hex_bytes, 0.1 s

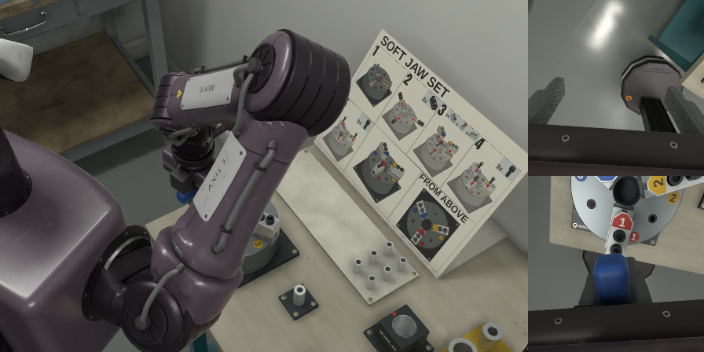R -105 926 690, 0 100 0, 77 0 -64, 19. L -379 759 1022, 0 100 0, 86 0 -51, 110. Base. Camera 1973, 1 78 63, 100 -1 0

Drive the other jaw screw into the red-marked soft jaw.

8017FE805800800800FFC800800800800800800000800800800
